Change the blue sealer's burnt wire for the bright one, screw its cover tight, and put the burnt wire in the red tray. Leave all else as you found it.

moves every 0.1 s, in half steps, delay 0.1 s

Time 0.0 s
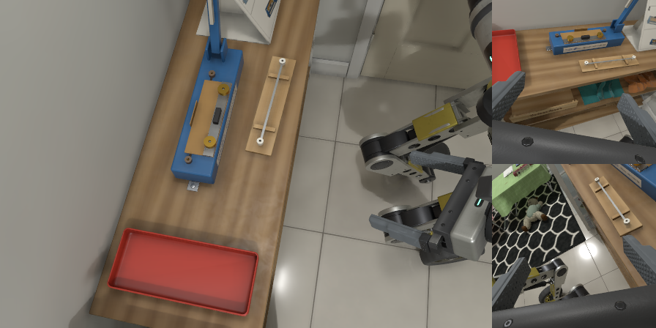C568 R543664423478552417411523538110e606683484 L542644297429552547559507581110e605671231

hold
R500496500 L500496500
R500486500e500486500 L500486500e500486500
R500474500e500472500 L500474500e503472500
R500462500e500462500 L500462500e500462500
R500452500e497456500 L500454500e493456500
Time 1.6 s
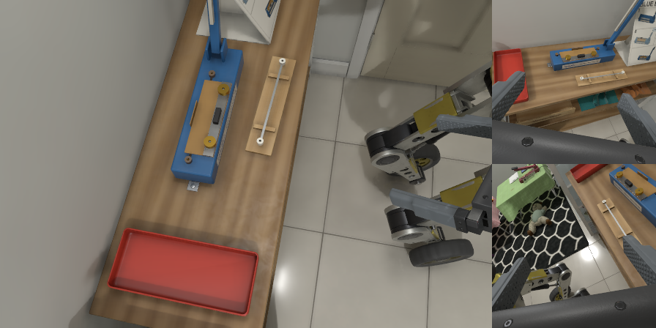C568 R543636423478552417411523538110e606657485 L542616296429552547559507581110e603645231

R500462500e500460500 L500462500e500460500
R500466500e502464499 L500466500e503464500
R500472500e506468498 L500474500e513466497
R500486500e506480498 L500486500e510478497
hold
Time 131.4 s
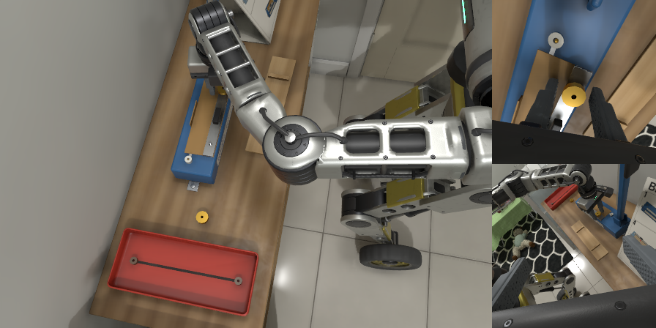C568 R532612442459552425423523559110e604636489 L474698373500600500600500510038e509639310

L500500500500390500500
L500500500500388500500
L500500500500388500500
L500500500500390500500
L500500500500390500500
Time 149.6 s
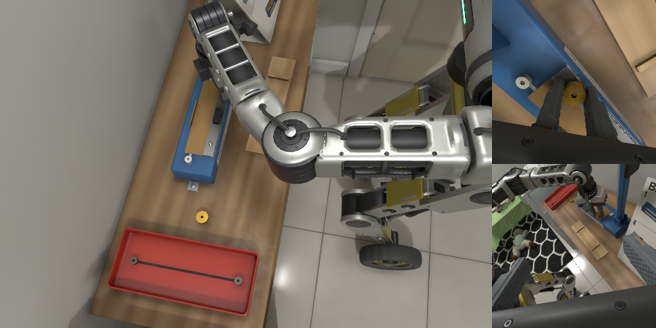C568 R532612442459552425423523559110e604636489 L474698373500600500535500406025e508637310

L503502500500610500500
L503502500500610500500
L503502500500604500500
L502502499500566500500
hold
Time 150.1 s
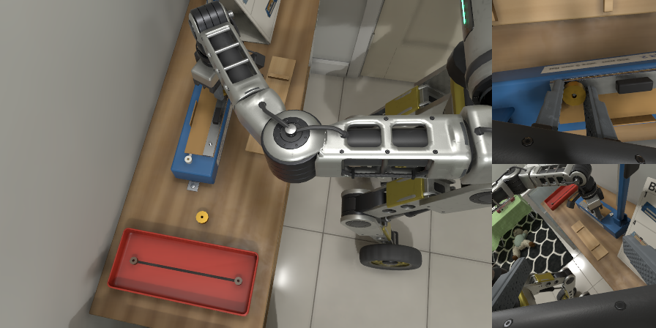C568 R532612442459552425423523559110e604636489 L474698373500600501440500420025e508636309

hold
hold
L502502499500500500514
hold
hold
hold
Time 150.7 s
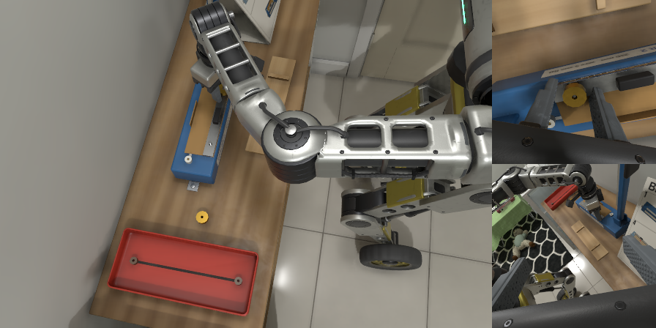C568 R532612442459552425423523559110e604636489 L475698373500600501438500421039e508636309

L500498500500474500500
L500498500500430500500
L500500500500400500500
L500502500500392500500
L500500500500392500500
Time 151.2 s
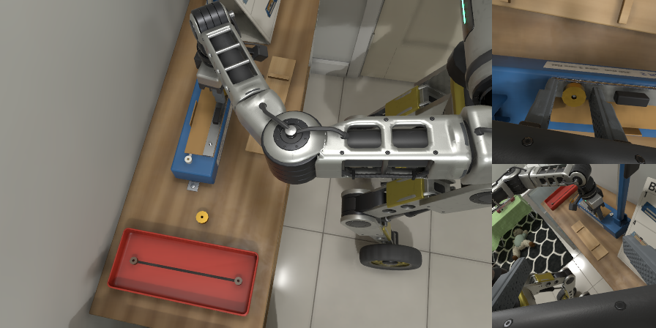C568 R532612442459552425423523559110e604636489 L475698373500600500478500402039e508636309

L500500500500392500500
L500500500500390500500
L500500500502390499500e501512502
L500500500502392499500
L500500500500392500500
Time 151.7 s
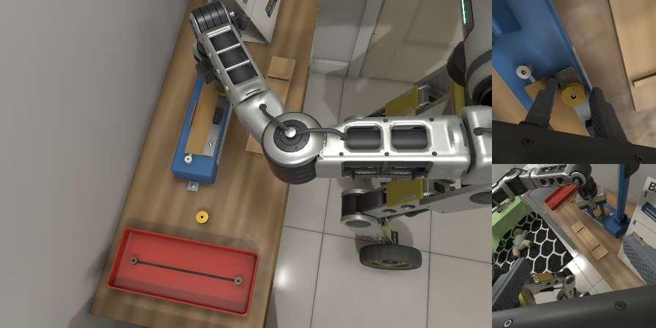C568 R532612442459552425423523559110e604636489 L475698373500600500573500431039e508638309

L500500500500390500500
L500500500500390500500
L499500498500390500500
L500500500500392500500
L500500500500392500500
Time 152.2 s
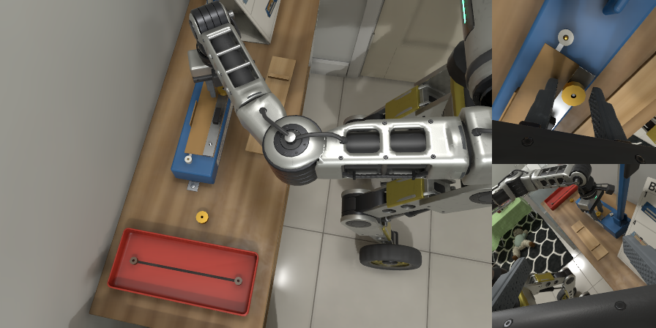C568 R532613442459552425423523559110e604636489 L474698373500600500596500527039e509639309

L500500500500390500500
L500500500500390500500
L500500500500392500500
L500500500500392500500
L500500500500390500500
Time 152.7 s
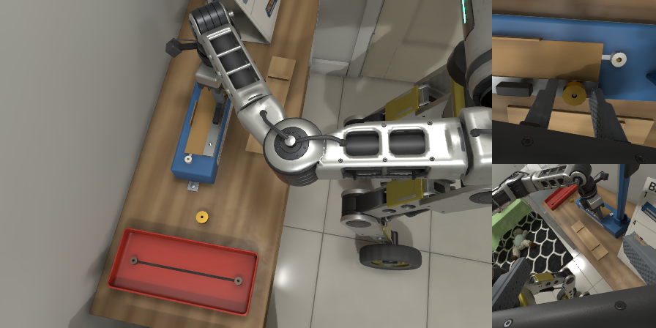C568 R532612442459552425423523559110e604636489 L474698373500600500526500597039e509641310

L500500500500390500500
L500500500500392500500e504516502
L500500500500392500500
L501502502500390500500
L501500502500390500500
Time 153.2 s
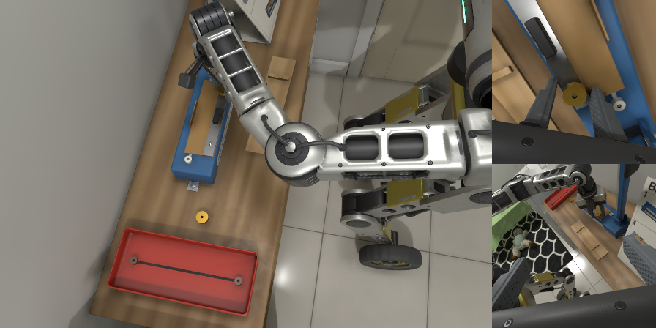C568 R532613442459552425423523559110e604636489 L474698373500600500430500572039e510644310

L500500500500392500500
L500500500500416500500
L500500500500458500500
hold
hold
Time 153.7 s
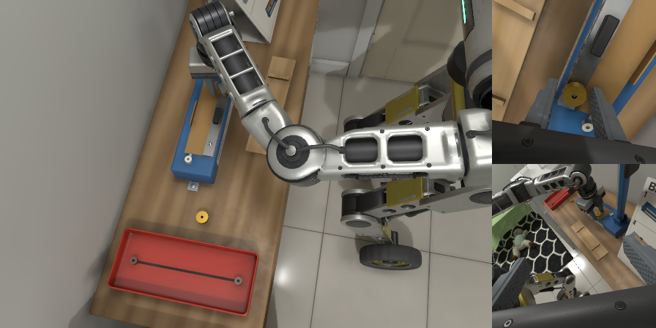C568 R532612442459552425423523559110e604636489 L474698373500600500400500500039e510647310

L500500500500502500477
hold
hold
hold
L500500500500508500500
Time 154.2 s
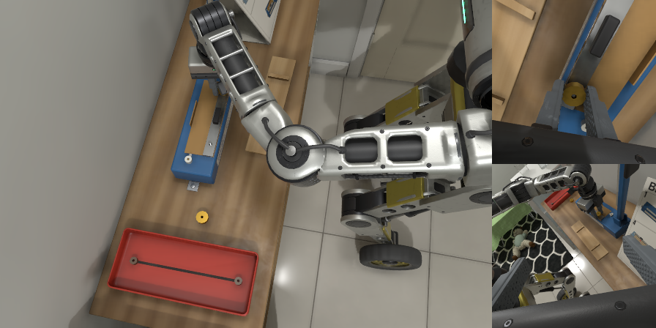C568 R532612442459552425423523559110e604636489 L474698373499600500400499500025e510647310

L500500500500546500500
L500500500500586500500
L500500500500604500500
L500500500500608500500
L500500500500610500500
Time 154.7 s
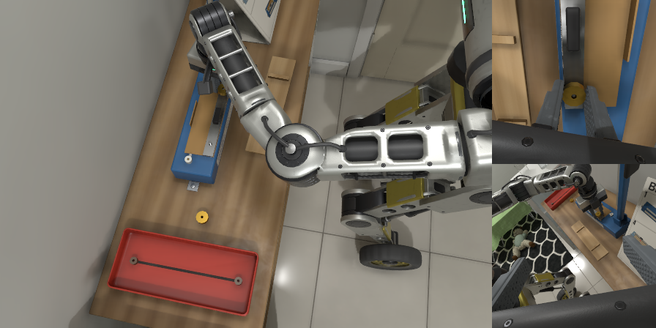C568 R532612442459552425423523559110e604636489 L474698373500600500414499551025e510645310

L500500500498610501500
L500500500498610501500
L500500500500608500500
L500500500500608500500
L500500500498610501500
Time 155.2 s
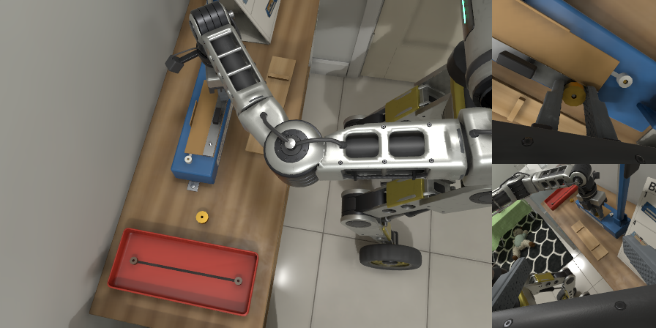C568 R532612442459552425423523559110e604636489 L474698373500600501500499600025e509642310

L500500500498610501500
L500502500498610501500
L500502500498608501500
L500502500498608501500
L500502500498610501500
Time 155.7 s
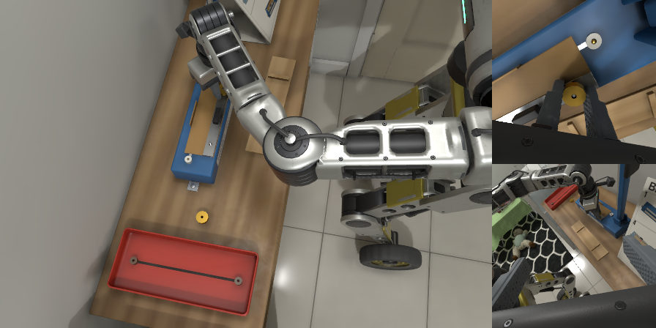C568 R532612442459552425423523559110e604636489 L474698373500600501586500551025e509640309

L500502500498610501500
L500502500498610501500
L500502500500610500500
L500502500500608500500
L500502500500608500500
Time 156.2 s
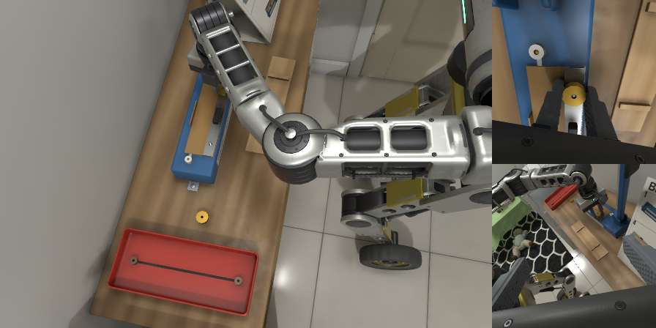C568 R532612442459552425423523559110e604636489 L474698373500600500582500443025e508637310

L500502500500610500500
L500502500500612500500
L500502500500612500500
L500502500500604500500
L500502500500564500500
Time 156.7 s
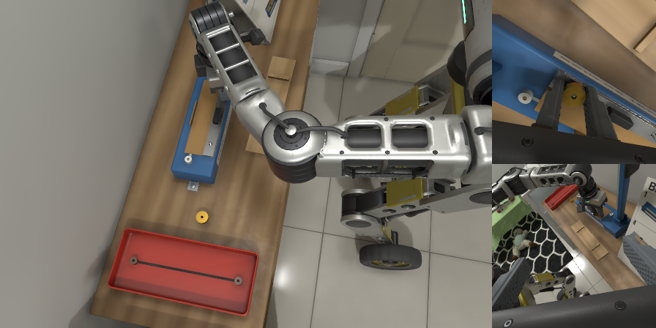C568 R532612442459552425423523559110e604636489 L474698373500600500504500400024e508636310

hold
hold
L500500500500502500490
L500500500500506500500
L500500500500530500500
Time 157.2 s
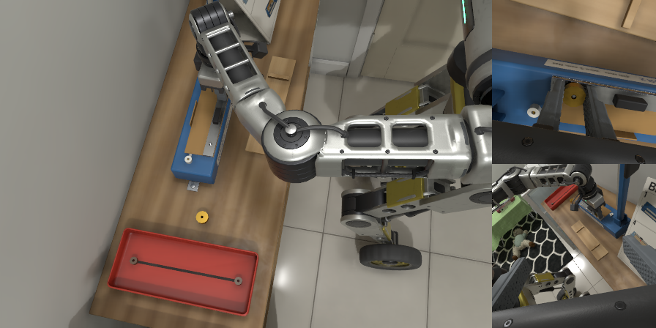C568 R532612442459552425423523559110e604636489 L474698373500600500476500403023e508636310

L500500500500552500500
L500502500500542500500
hold
hold
hold
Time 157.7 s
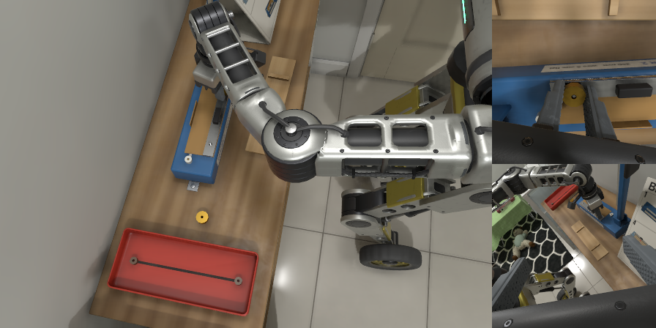C568 R532612442459552425423523559110e604636489 L474698373500600500453500412024e508636310

L500502500500504500519
hold
hold
hold
L499488498500490500500
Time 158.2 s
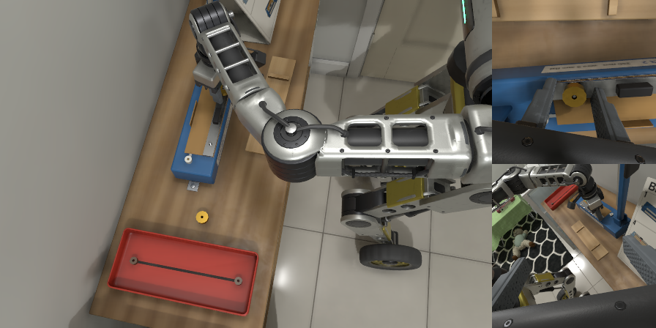C568 R532612442459552425423523559110e604636489 L475698373500600500452500412042e508636310

L498466491500472500500
L495458474501450502500
L493474448500430500500
L488490426500416500500
L487498417500412500500
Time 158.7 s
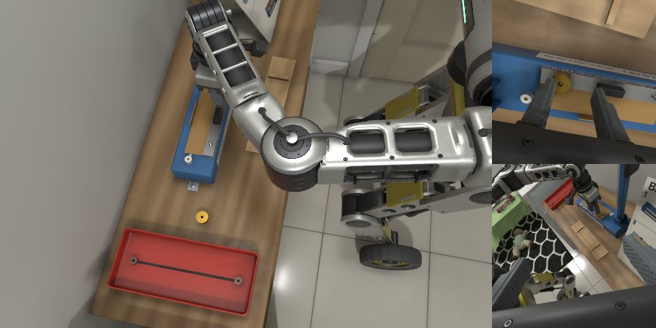C568 R532612442459552425423523559110e604636489 L473692367500600500486500401042e508633303

L487500414500410500500
L488500416500410500500e513508435
L487500417500410500500
L485500415500410500500
L487500414499410498500
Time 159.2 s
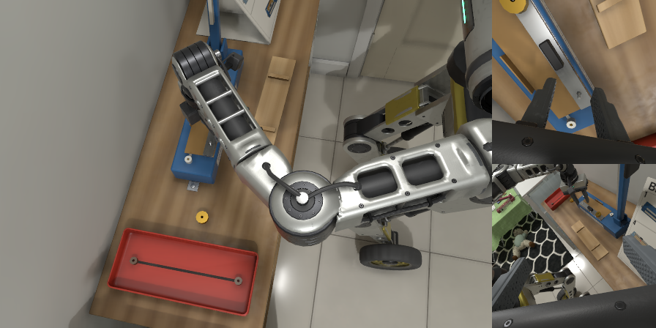C568 R532613442459552425423523559110e604636489 L470691344499600500565500424042e511634284

L488500416500410500500
L487500417500410500500
L487500417500410500500
L487502417500410500500
L487506417500410500500
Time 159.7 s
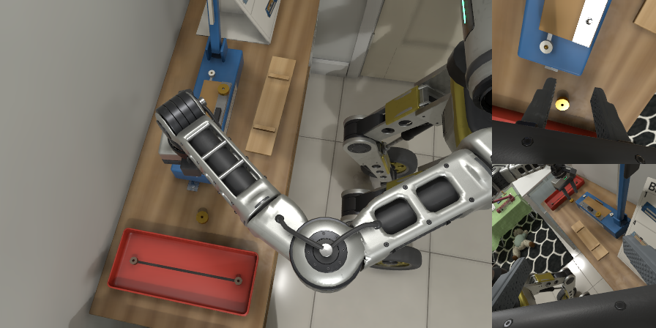C568 R532612442459552425423523559110e604636489 L466691321500600500600500500042e517634270

L488522429500420500500
L493548452500440500500
L496558475500462500500
L498550491500480500500
L499530498
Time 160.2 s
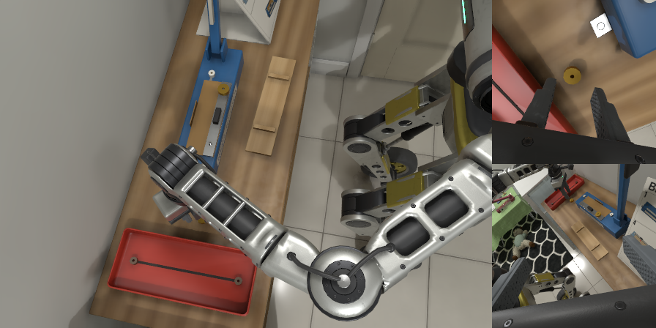C568 R532612442459552425423523559110e604636489 L463700305500600500580500560042e522638263

L500512500498498501500
hold
hold
hold
L501520502
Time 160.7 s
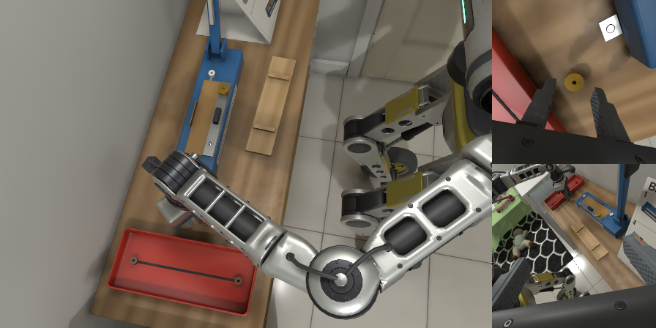C568 R532612442459552425423523559110e604636489 L463704304500600499578500563042e522639263

L501538502
L500538500
L500526500
L500514500
hold
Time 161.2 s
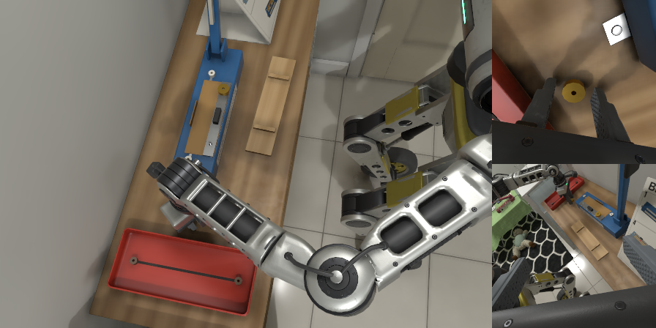C568 R532612442459552425423523559110e604636489 L464711305500600499578500563042e522642264

hold
hold
L500500500502500499479
hold
hold
hold
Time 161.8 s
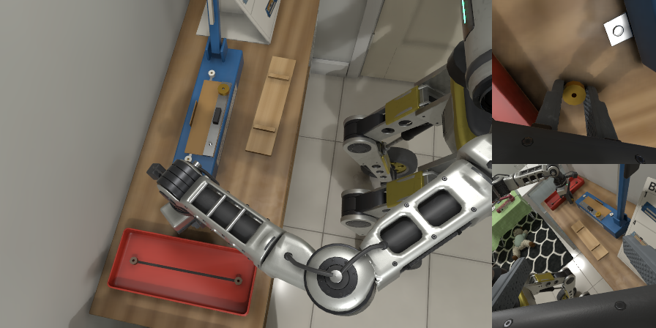C568 R532612442459552425423523559110e604636489 L463712305500600500578500563025e522642264

L500486500
L500462500500498500496
L500432503498488501500
L500404507500478500500
L502408516500458500500
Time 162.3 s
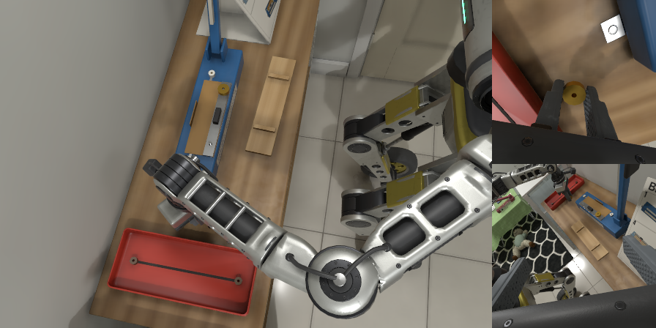C568 R532612441459552425423523559110e604636489 L463704305500600500575500566025e522639263

L504440532500428500500
L505472546499410498500
L505490549499404498500
L505498549500404500500e484496525
L507500548500404500500
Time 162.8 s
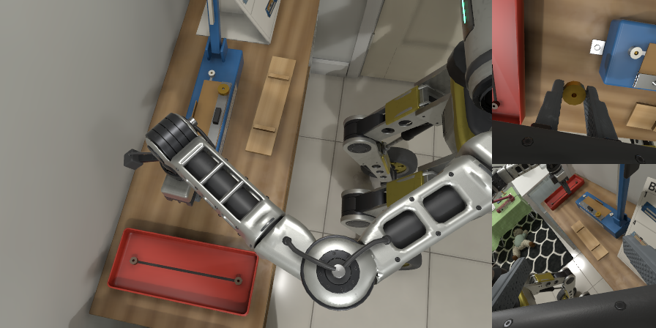C568 R532613442459552425423523559110e604636489 L465689315500600500509500600025e518635268

L505500549500402500500
L505502549500402500500
L507500548500402500500
L507498548500402500500
L507500548500404500500
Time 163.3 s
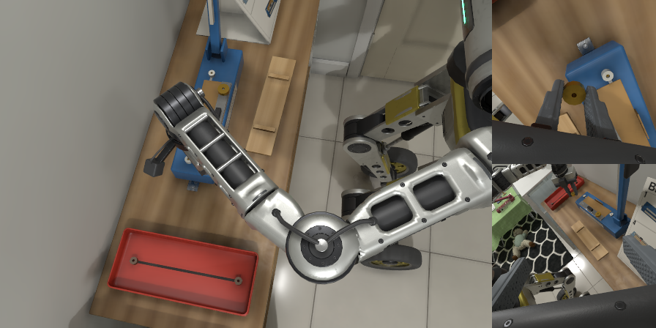C568 R532612442459552425423523559110e604636489 L466689327501600500433500574025e515636274

L507500548500404500500
L504502545500410500500
L504508538500422500500
L502516526502440499500
L503522513502464499500
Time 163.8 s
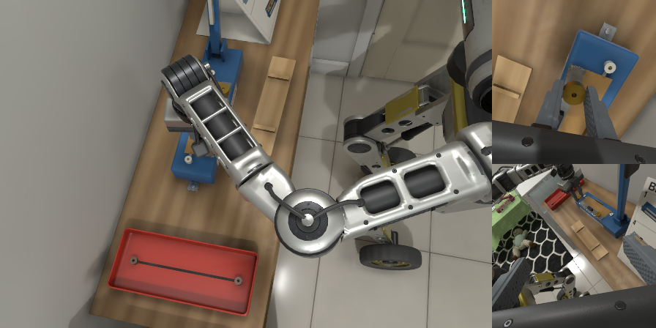C568 R532612442459552425423523559110e604636489 L468690340501600500400501499025e512638283

L502520506500482500500
hold
hold
hold
hold
L499508498
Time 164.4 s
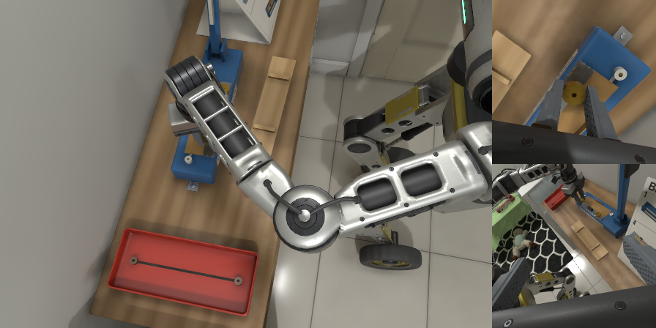C568 R532612442459552425423523559110e604636489 L468694341501600500402501481025e512640284

L499514498
L500518500
L500514500
L500508500
hold
